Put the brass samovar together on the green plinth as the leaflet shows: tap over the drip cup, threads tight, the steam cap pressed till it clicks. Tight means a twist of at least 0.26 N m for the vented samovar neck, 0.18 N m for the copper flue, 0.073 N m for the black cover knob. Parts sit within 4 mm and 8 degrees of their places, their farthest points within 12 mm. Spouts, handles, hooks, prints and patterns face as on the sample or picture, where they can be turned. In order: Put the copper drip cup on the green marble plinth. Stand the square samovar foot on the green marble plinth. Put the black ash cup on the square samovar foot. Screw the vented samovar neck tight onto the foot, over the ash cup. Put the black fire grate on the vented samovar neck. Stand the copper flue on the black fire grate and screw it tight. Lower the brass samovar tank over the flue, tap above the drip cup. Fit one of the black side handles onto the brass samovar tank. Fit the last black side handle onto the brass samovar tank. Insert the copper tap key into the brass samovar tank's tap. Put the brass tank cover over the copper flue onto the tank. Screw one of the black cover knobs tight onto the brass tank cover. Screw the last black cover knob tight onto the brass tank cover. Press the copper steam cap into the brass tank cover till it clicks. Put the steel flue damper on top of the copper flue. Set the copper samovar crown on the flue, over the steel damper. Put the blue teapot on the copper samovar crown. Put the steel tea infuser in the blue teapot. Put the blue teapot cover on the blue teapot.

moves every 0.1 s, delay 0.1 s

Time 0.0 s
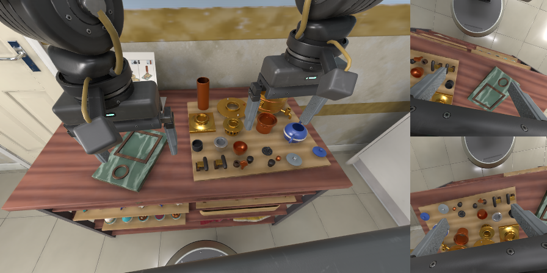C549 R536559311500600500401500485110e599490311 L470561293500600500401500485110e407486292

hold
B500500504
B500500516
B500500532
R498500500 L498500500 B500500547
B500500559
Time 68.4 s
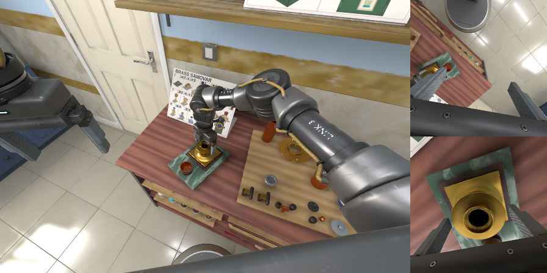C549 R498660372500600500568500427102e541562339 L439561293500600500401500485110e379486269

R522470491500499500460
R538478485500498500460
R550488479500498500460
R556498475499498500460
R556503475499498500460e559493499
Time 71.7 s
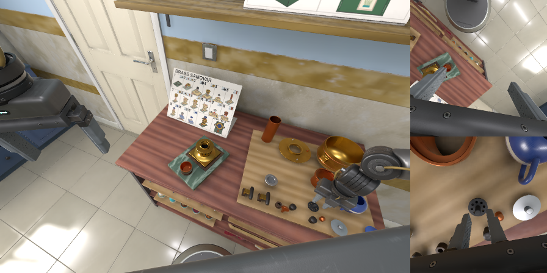C549 R615669308500600500578500438028e652559281 L439561293500600500401500485110e379486269

hold
hold
R499508499
R499517499
R499521499
R499518500
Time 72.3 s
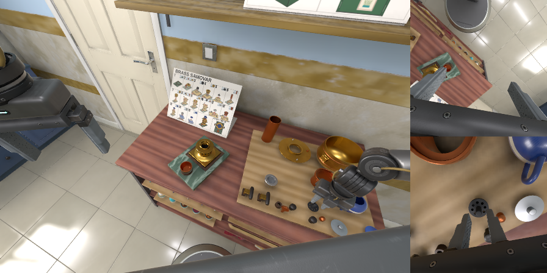C549 R614672308500600500578500438028e652560283 L439561293500600500401500485110e379486270

R500511500
R500504500
hold
R500499500500501500472
hold
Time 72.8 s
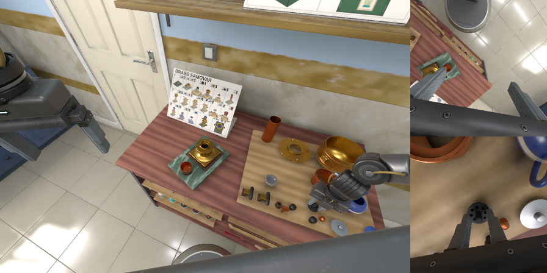C549 R614677308500600500578500438028e650562285 L439561293500600500401500485110e379486269

R500500500500500500500
hold
hold
hold
hold
hold
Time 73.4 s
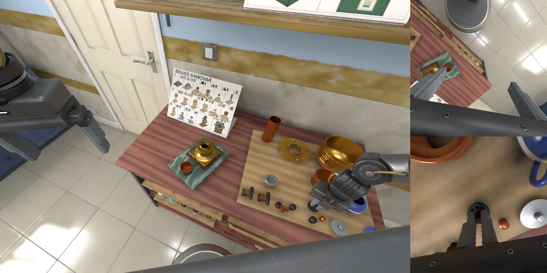C549 R614677308500600500578500438010e650562285 L439561293500600500401500485110e379486269

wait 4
R497494501
R492487505
R479480515500499500500
R466477524
R455477531500498500500
R451477533
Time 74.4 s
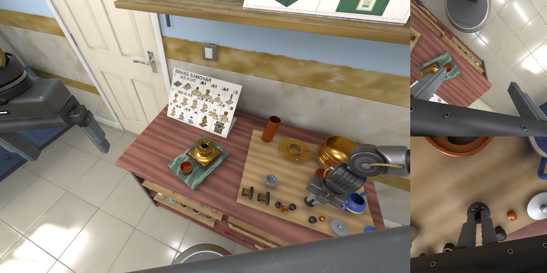C549 R607671312500600500579500438010e648561290 L439561293500600500401500485110e379486270

R449478534
R449479533500499500500
R449480533500498500500
R448480533
R448481533500499500500
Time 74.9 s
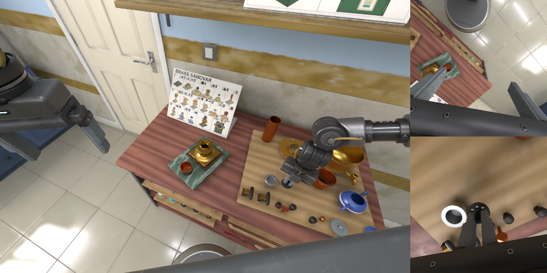C549 R583660328500600500580500440010e633560312 L439561293500600500401500485110e379486269

R447483532500499500500
R446484533500499500500
R447485532500498500500e449491533
R446485532e447489530
R446486532
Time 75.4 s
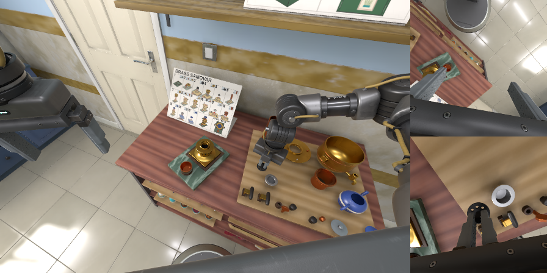C549 R558652343500600500581500442010e610556330 L439561293500600500401500485110e379486269

R445488531500499500500
R445489531
R444491531501498500500
R444493529
R443496528
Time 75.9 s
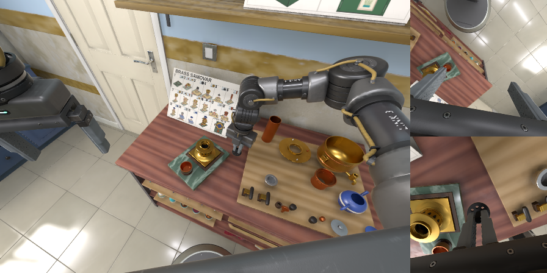C549 R531647357500600500583499444010e584553340 L439561293500600500401500485110e379486269

R443500527500499501500
R445506525
R450510521501499500500
R463512515501499500500
R476511509501499500500
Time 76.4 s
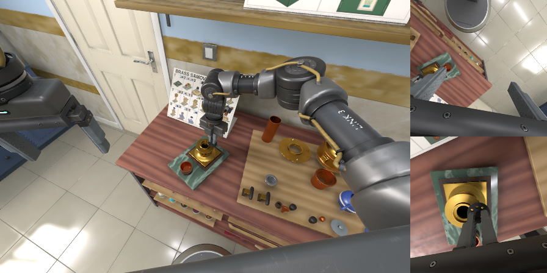C549 R507647369500600499583500445010e554556341 L439561293500600500401500485110e380486269

R489508504
hold
hold
hold
hold
